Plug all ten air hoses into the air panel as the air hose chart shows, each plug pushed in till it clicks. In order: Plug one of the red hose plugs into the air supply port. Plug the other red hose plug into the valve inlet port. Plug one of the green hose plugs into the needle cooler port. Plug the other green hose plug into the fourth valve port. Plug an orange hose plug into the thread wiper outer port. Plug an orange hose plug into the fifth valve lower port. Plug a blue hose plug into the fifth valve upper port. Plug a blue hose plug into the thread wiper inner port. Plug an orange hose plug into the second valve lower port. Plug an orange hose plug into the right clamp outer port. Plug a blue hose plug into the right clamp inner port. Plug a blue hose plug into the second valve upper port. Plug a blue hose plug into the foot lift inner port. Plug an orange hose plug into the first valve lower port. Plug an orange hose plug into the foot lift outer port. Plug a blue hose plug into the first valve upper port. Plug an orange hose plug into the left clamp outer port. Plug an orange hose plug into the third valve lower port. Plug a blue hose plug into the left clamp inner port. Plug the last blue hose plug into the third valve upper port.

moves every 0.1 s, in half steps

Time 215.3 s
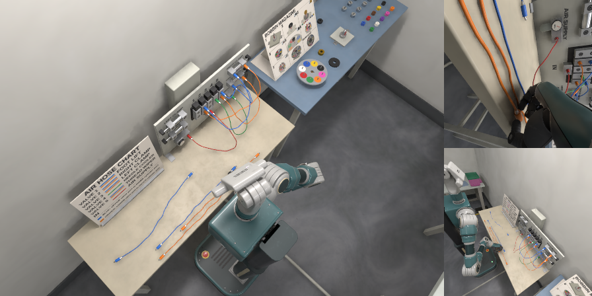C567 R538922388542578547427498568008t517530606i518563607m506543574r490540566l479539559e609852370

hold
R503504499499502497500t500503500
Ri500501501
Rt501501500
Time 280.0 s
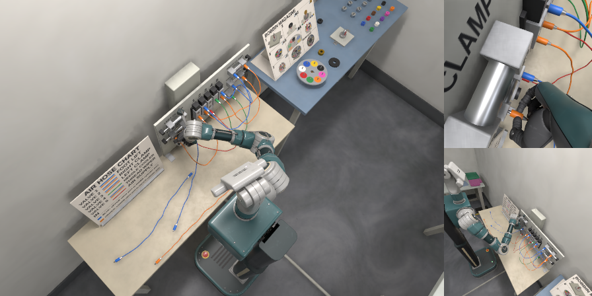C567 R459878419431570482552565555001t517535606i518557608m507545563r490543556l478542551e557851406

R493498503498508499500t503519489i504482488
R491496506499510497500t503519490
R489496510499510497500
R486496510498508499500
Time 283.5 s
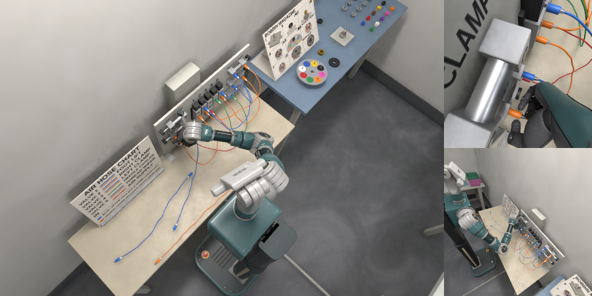C567 R459878419430570485553564555008t518530607i518564608m507543574r490540566l478539560e557852406

Ri501495500
Ri501495500
Ri500495500
Rt500496500i500497500
Rt501504497i501494496m500500499r500500499l501500499
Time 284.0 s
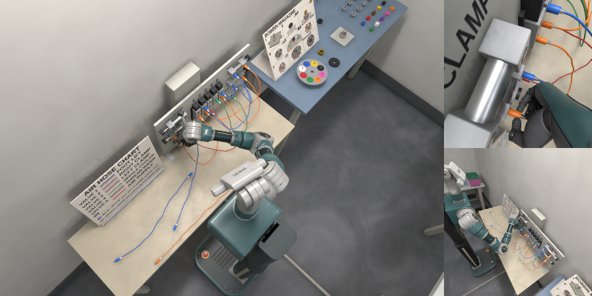C567 R459878419430570485553564555003t517533607i518558609m507543574r490540566l478539560e557852406

Rt502512493i503488492m500500497r500500497l501500497
Rt502518489i504484488
R501498498t502516491m500500497r500500497
Rt501516491i501482489m500500497r500500497l501500497
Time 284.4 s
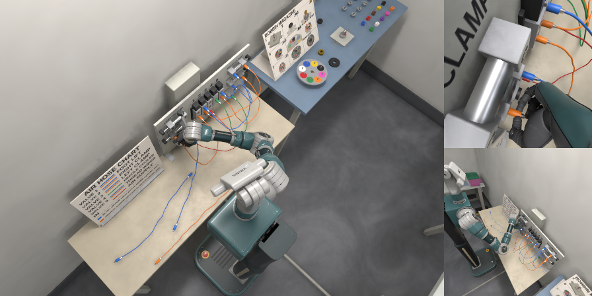C567 R459878419430570485553564555000t518536605i519557607m507544571r490540563l479539557e557852405

R501498498t502516492i503483490m500500497
Rm500500497r500500497e503494507
Rt502516491m500500497r500500497l500500498
hold
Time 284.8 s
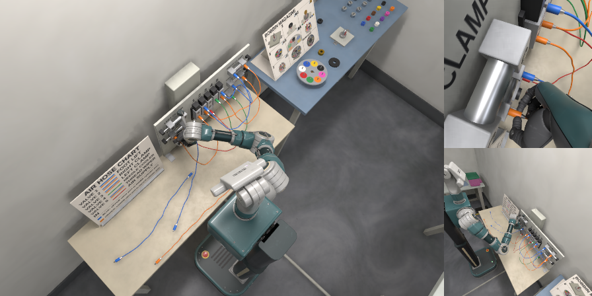C567 R459878419430570485553564555000t518535605i519557607m507544567r491540559l479539554e557852406

R498496499498500496500m500500497r500501498l500501498
R498494499494500494500
R498494499494502494500
R498496499494506494500m500501498r499501499l500501499
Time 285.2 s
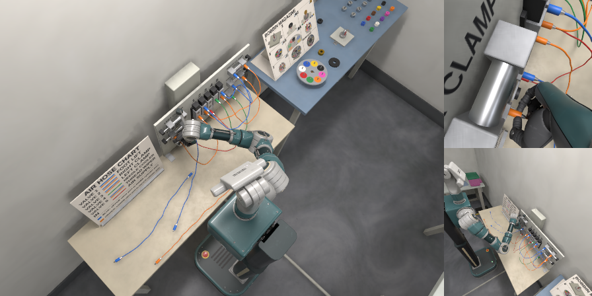C567 R459878419432572483555564553000t517536605i519557607m507544564r491541558l479540552e555851407

R494496501496508495500
R490496505496508495500
R487496509498508496500r500501499l500501499
R486496510498506496500
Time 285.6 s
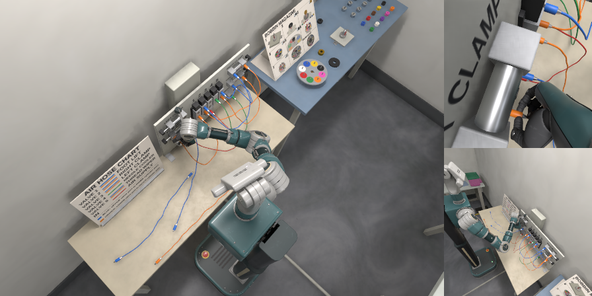C567 R459878420434574485560564548000t516536605i519557607m507545563r490541557l479541551e552851407

hold
R489498510
hold
R489496510
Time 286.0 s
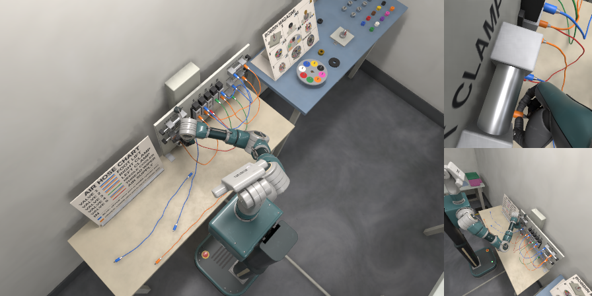C567 R458878420435574485562563547000t515536605i519557607m507545563r490542556l478542551e551851407

hold
hold
R490496508502498504500t504513493i503486491r500501500
R491496506502496504500t502505498i501494497
R495498504504494505500t500499500i500499500r500499500
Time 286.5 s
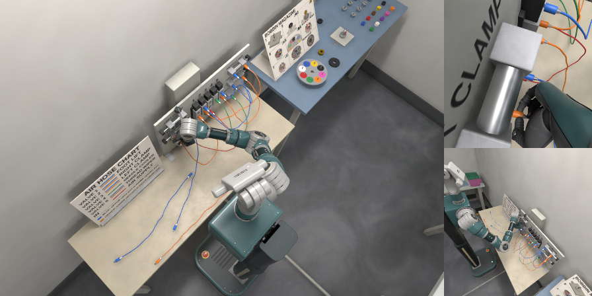C567 R458878420434574485560564548000t514536605i518558608m507545563r490543556l478542551e551851407

R496498502506492506500t500499500i500501500r500499500
R498498499506492506500t501498501i500501500
R502498497503492502500t501497501i500501499
R508494495502496501500t501495501i500505499m500500501r500500501l500500501
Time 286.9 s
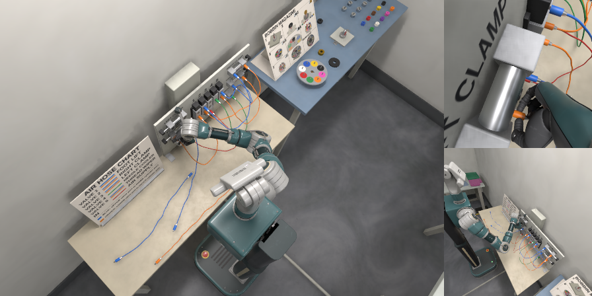C567 R458878421433572484556564553003t514534605i518560608m507545563r490542556l478542551e554851407

R512488496t502493501i500506499m500499506r500500503l500499503
R525480494t502497500i499505500m500499508r500499504
R537474490500496500500t502499500i499501500m500499508r500499507l501498505
R554470478499486497500m499500506l500499504
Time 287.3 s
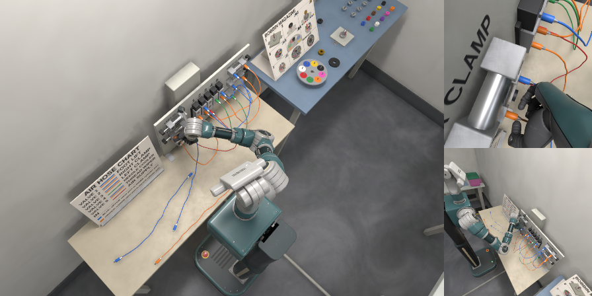C567 R462874420432572483555564553011t516529606i517565607m507543570r490541561l478540554e558850408

R565472461496476495500t501501500e562478511
R573480440494460494500r500500502l500500503e575472509
R575494422493448493500m500500501r500500502e581472504
R568514408493440496500e574476495
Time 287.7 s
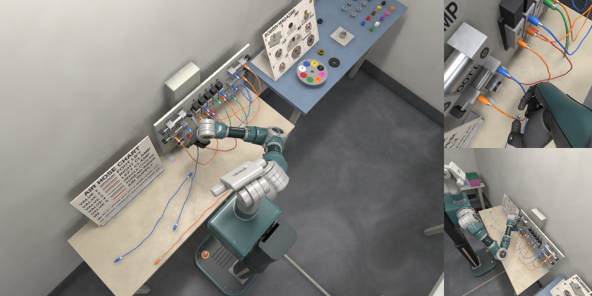C567 R477870409442573465542564564010t517530606i518565607m506543573r490540565l478539558e572845409

R554530399494436498500
R533548395496436502500
R512558394496438507500
R492562393500438512500
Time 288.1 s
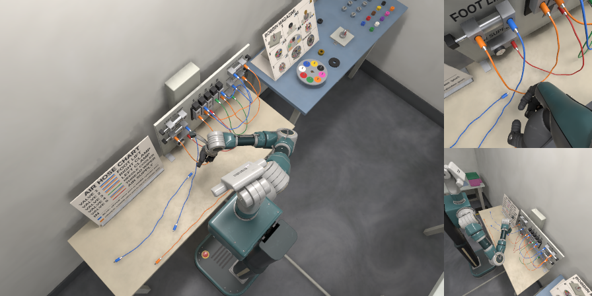C567 R486879387462571441511567574009t517530606i518565607m506543574r490541566l478539559e582845406

R478558393504440517500
R466552393508442521500
R460548394510446525500
R457544399515448529500
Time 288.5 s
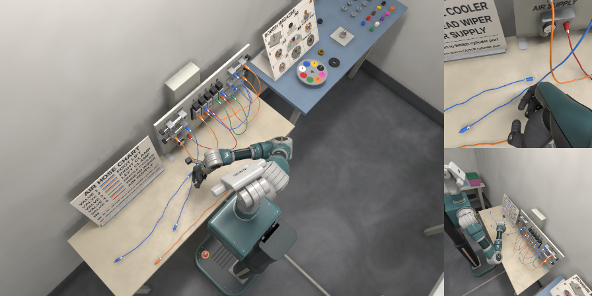C567 R481890365479570432470562573009t517530606i518565607m506543574r490541566l478539559e579853400

R455542403517450532500
R453542409519452533500e473530471
R455546415522454536500e475528472
R455550422527456536500e476528471
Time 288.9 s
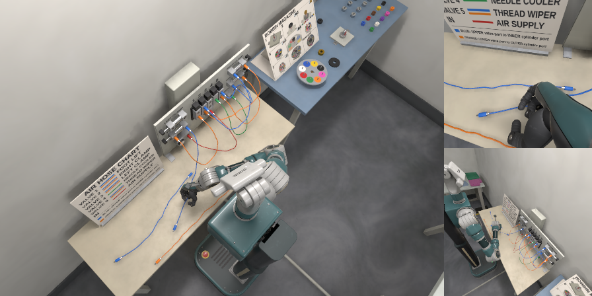C567 R472899347486575435434541562009t517530606i518565607m506543574r490541566l478539559e573860393

R454554426527458536500
R455554436527462536500
R459554445525466535500
R471544460521474527500
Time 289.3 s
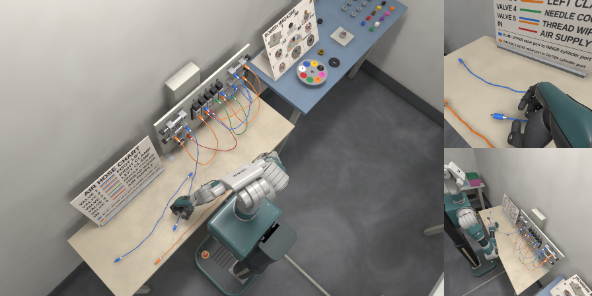C567 R463910333483582446411512545009t517530606i518565607m506543574r490541566l478539559e568865386

R481530474514484519500
R489516488508494510500
hold
R498500499502500501500
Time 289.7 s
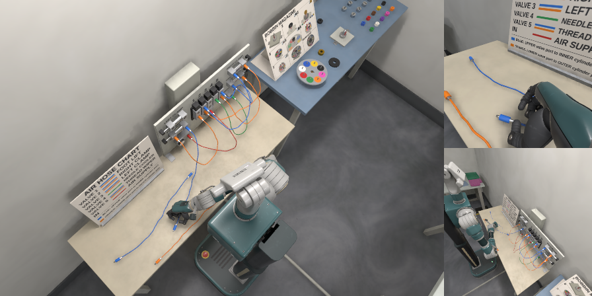C567 R460914330480584450408501538009t517530606i518565607m506543574r490541566l478539559e566867384

hold
R499502497
R496514488
R491526477
R489534472500498500500
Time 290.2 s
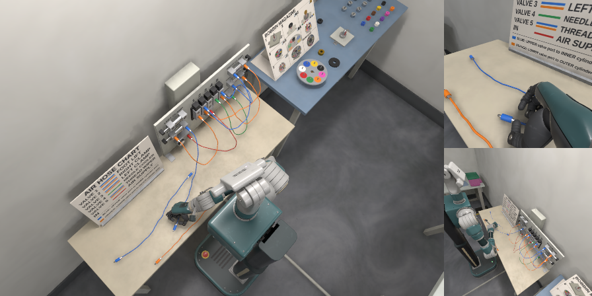C567 R460917328480584450408501538009t517530606i518565607m506543574r490541566l478539559e565868381

R489534472
R493534481
R496530491e492504490
R499518497
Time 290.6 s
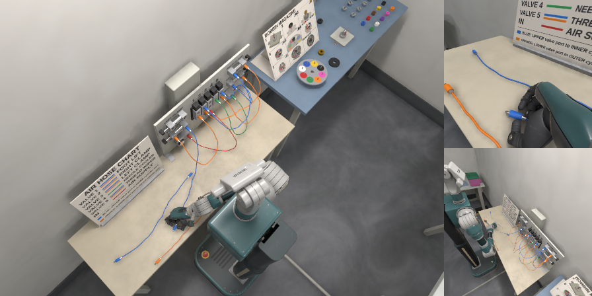C567 R458923324480584450407500537009t517530606i518564607m506543574r490540566l478539559e563870378

Ri500500501
Rt500500501
hold
Rr499500501
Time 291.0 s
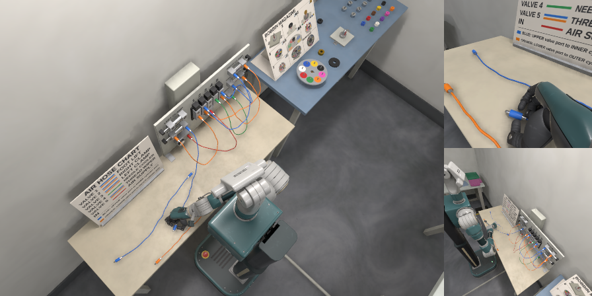C567 R458923324480584450407500537009t518530606i518564607m506543574r490540566l478539559e563870378

hold
R500508496t499505501i500496501
hold
R499508494
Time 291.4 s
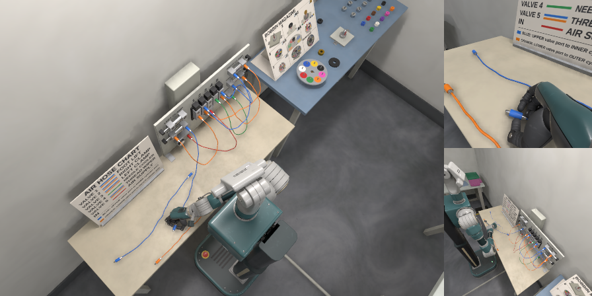C567 R458923324480584450407500537005t518533606i518562608m506543574r490540566l478539559e563870378

R500508496i500495500
hold
Rt499497500i500499500
Rt500504497i501494497m500500499r501500498l501500499
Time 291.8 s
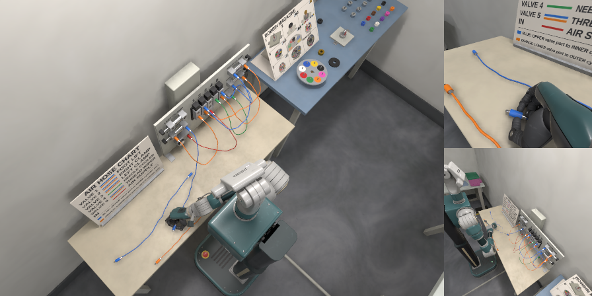C567 R458923324480584450407500537002t518534606i518559608m506543574r489540566l478539559e563870377

Rt501510494i502489494m500500497r501500497l501500497
R504504498t501514493i503487493
R504498498i502488494m500500497r500500497
R504486500t501513494m500500497r500500497l500500498
